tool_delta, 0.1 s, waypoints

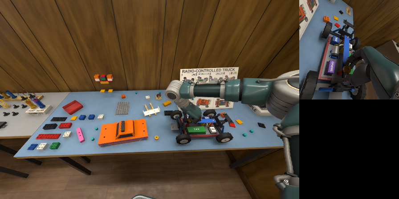R 222 461 337, 3 100 -1, 96 -3 -29, 16, tips 14 32 124, 23 64 125, 6 63 125, -10 43 56, -22 42 51. Base. Camera 1392, 0 67 74, 100 0 0

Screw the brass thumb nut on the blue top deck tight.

R501501499500500500485t504515495i499492497m500492497r500500500l501499501 B500499500
